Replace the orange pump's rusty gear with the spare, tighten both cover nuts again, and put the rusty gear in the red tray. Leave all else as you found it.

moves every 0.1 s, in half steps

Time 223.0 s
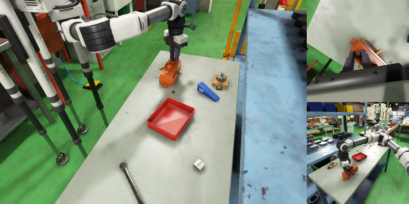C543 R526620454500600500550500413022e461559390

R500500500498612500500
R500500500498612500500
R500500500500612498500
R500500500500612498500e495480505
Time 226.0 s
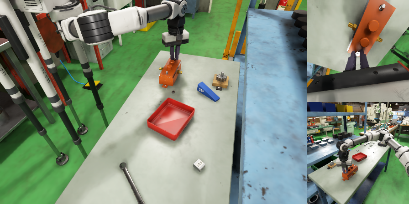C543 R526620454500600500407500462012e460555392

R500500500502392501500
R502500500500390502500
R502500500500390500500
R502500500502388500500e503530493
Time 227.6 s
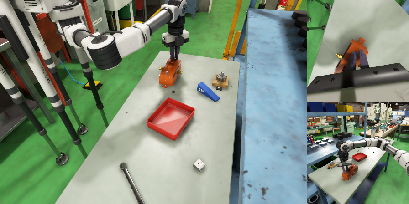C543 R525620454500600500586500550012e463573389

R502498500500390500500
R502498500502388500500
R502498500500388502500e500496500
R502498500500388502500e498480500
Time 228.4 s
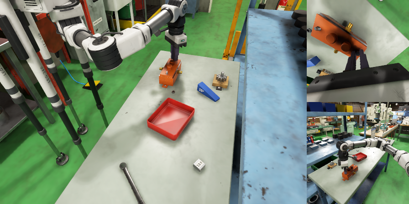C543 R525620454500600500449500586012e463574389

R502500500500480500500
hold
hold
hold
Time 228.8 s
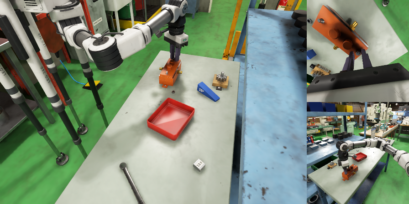C543 R526620454500600500441500581022e464574390

R498500500500506500500
R500500500500538500500
R500500500500576498500
R500500500500598498500
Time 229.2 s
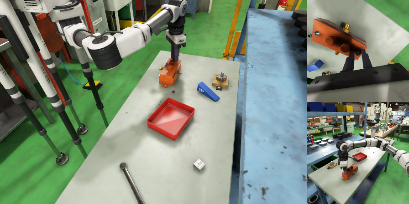C543 R526620454500600500475500597022e463573389

R500500500500606500500
R500500500500610500500
R500500500500612498500
R500498500500612498500
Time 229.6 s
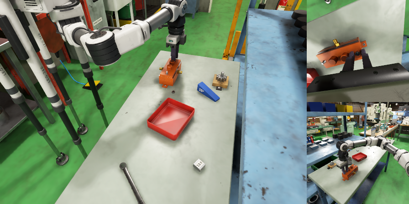C543 R526620454500600500553500585022e463569389

R500500500500612500500
R500500500500612500500
R500500500500612500500
R500500500500612498500
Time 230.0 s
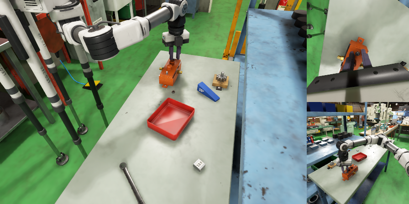C543 R526620454500600500598500518022e462565390

R500500500500610498500
R500500500500610500500
R500500500500612500500
R500500500498612500500e497482503
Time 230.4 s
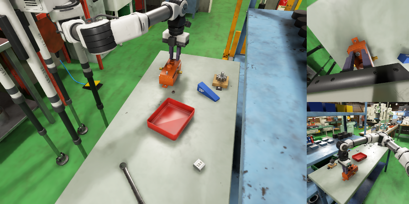C543 R526620454500600500580500440022e461560390

R500500500498610499500
R500500500500610498500
R498500500500612500500
R500500500500612500500
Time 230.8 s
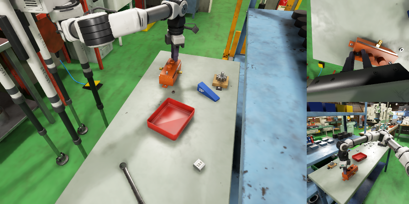C543 R526620454500600500511500401022e460556391

R500500500500612498500
R500500500500612498500e499490502
R500498500500610500500e501506498
R500500500500610500500
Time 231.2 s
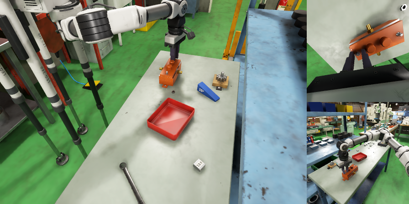C543 R526619454500600500435500424022e460553392

R500500500498610500500e502506500
R500500500498606500500e501510498
R500500500500592500500
R500500500500556500500
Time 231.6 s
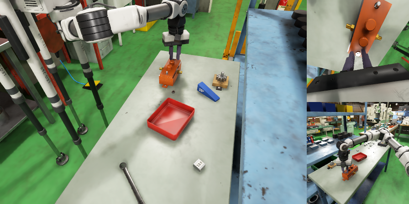C543 R526620454500600500401500486022e460552392

R500500500500520500500
R500500500500504500500
R500500500500500500487
hold
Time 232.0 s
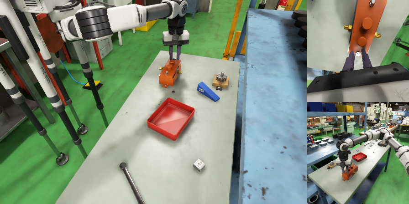C543 R526620454500600500401500490020e460552393

hold
hold
R500500500500500500495
hold
R500500500500500500504
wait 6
R500500500500460500500
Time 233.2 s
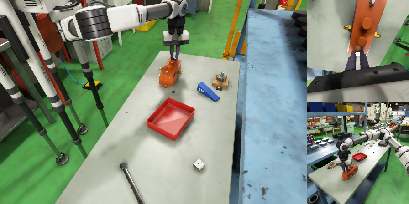C543 R526620454500600500401500487012e459552393

R500500500500420500500
R500500500500400500500
R500500500500394500500
R500500500500390502500
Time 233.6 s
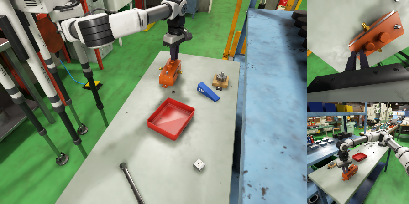C543 R526619454500600500436500423012e460556391

R500500500500388502500
R500500500502388501500e504532493
R500500500502388500500
R500500500502390500500
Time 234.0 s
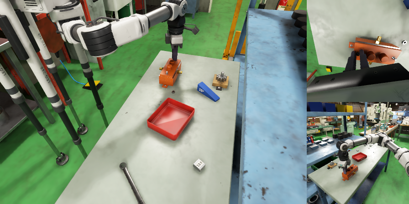C543 R526619454500600500514500401012e461562390

R500500500500390500500
R500500500500388502500
R500500500500388502500
R500500500500388500500
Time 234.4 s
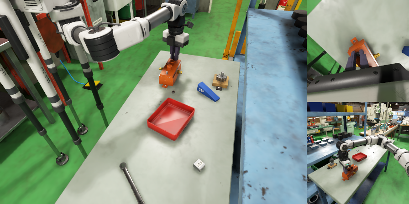C543 R526619454500600500582500443012e462566390

R502500500500388500500
R502500500500390502500
R502500500502390501500e504524499
R502500500502388500500
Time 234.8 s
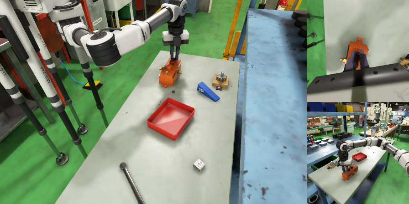C543 R525619454500600500598500521012e463570389

R502500500500388500500
R502500500500390500500
R502500500500390500500
R502500500502388500500
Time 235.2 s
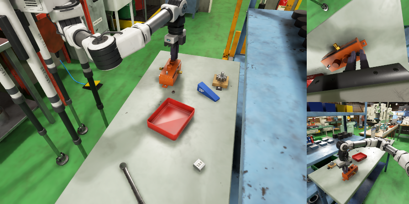C543 R525619454500600500551500586012e463573389

R502500500502388501500
R502500500500388502500e498482500
R502500500500390500500
R502500500500396500500
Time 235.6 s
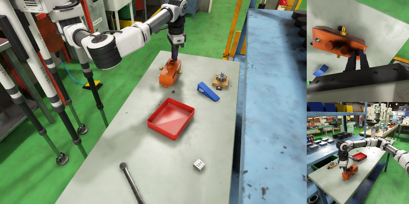C543 R525619454500600500472500596012e463572389

R502500500500408500510
R502500500502444500500
R502500500502480500500
R500500502500496500500
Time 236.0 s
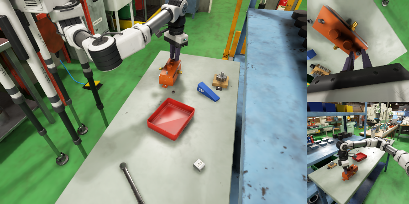C543 R526619454500600500441500581022e463574389

R500500502500506500500
R500500500500540500500
R500500500500576498500
R500500500498598499500
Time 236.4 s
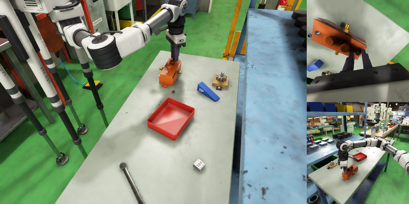C543 R526619454500600500466500594022e463573389

R500500500500608500500
R500500500500610500500
R500500498500612500500
R500500500500612498500
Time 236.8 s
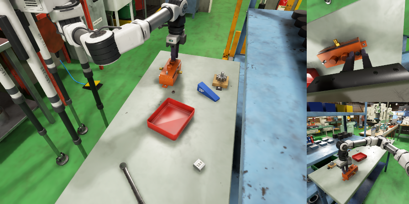C543 R526619454500600500554500584022e463569390

R500500500500612498500
R500500500500610500500
R500500500500610500500
R500500500500612500500
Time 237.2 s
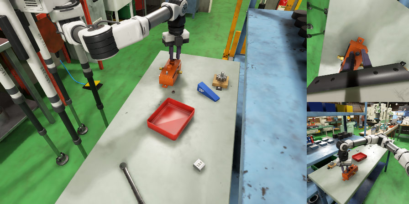C543 R526619454500600500598500519022e462565390

R500500500500612500500
R500500500500612498500
R500500500498612499500
R498500500498610500500e497482503
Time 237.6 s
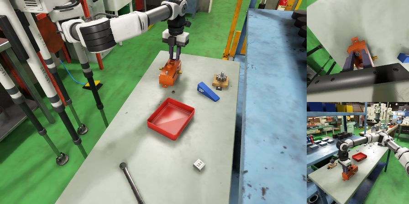C543 R526619454500600499580500440022e461559391

R500500500500610500500
R500500500500612498500
R500498500500612498500
R500500500500610500500
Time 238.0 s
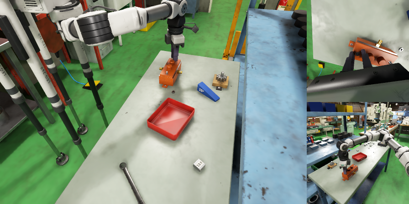C543 R526619454500600500511500401022e460555392

R500500500500610500500e497478507
R500500500498612500500e502502500
R500500500500612498500
R500500500500612498500e500504498
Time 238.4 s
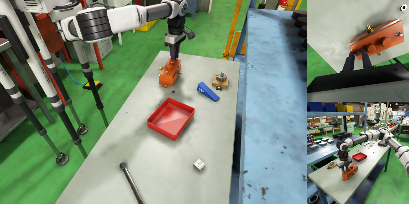C543 R526619454500600500434500425022e460552392

R500500500498610500500e501508498
R500500502500604500500
R500500500500592500500
R500500500500556500500
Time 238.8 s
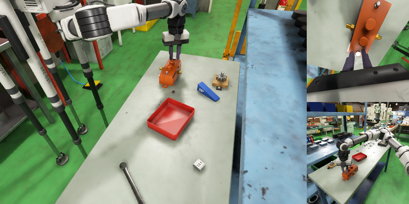C543 R526619454500600500401500486022e459551393

R500500500500522500500
hold
R500500500500500500487
hold
R500500500
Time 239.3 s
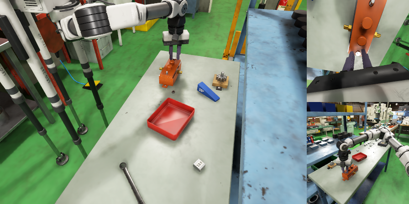C543 R526619454500600500400500490022e459550393

hold
hold
R500500500500498500495
hold
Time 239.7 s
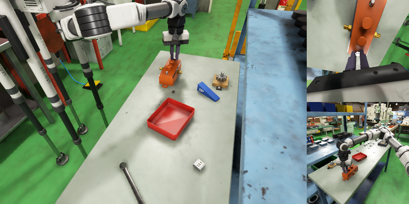C543 R526619454500600500401500489012e459550393

R500500500500500500504
hold
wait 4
R502500500500472500500
R502500500500440500500
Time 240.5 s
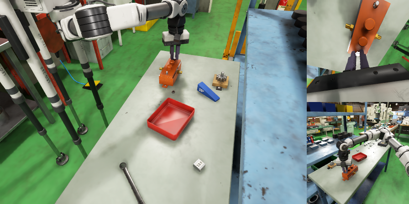C543 R526619454500600500403500476012e460551393

R502500500500414500500e504528491
R502500500500398500500
R502500500502390500500
R502500500502388500500
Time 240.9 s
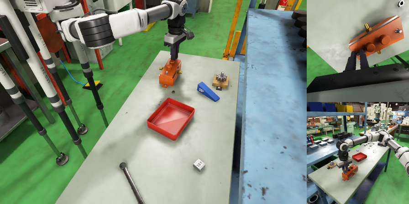C543 R526619454500600500445500416012e460556391

R502500500502388500500
R502500500500388500500
R502500500500388500500
R502500500502388500500
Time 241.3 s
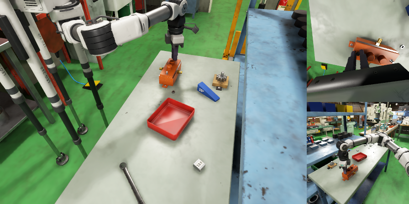C543 R526619454500600500525500403012e461561390

R502500500502388500500
R502500500500388500500e505530497
R502500500500388500500
R502500500500388502500
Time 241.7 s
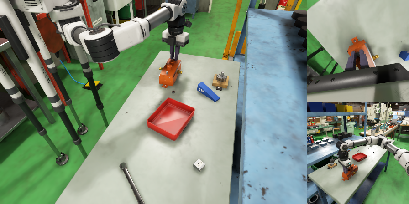C543 R525619454500600500588500452012e462567390

R502500500502388501500
R502500500502390500500
R502500500502390500500
R502500500500388500500
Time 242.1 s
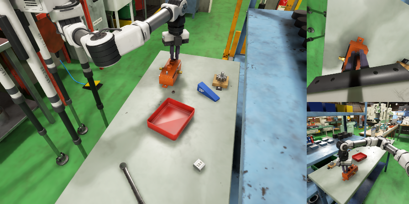C543 R525619454500600500595500532012e463571389

R502500500500388500500
R502498500500388500500
R502498500500388502500
R502498500500388502500
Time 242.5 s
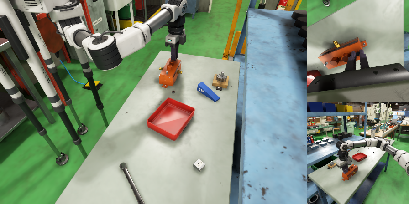C543 R525619454499600500541500591012e463573389

R502498500500390500500e500500500
R500500500502392500500e496484499
R500500500502406500500
R500500500500426500500
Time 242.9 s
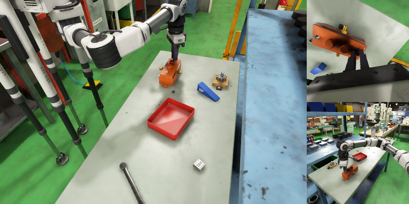C543 R526619454500600500469500595012e463572389

R500498500500458500500
R500496500
R502496500500498500500
hold
